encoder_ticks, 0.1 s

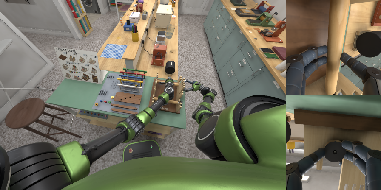R joints 51 32 41 93 -81 148, 571 -466 69, 36 92 -16, -93 33 -19, 30, tips 0 -23 144, 12 24 146, -12 25 146. L joints -54 36 53 -74 -33 -102, 613 -336 74, 59 -25 -77, 71 -29 64, 21, tips 0 20 144, 12 -18 147, -12 -17 147. Torso joints 648. Base. Camera 102 -16 779, 51 -9 -85, -17 -99 0
2630,2412,2509,3105,1125,3732,30,0,-23,144,12,24,146,-12,25,146,1433,2457,2646,1206,1676,883,21,0,20,144,12,-18,147,-12,-17,147,648,0,0,2048

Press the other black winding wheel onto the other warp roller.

2631,2409,2515,3105,1128,3734,15,0,4,132,12,1,138,-12,2,138,1434,2456,2646,1206,1673,882,6,0,-7,131,12,5,137,-12,6,136,648,0,0,2048
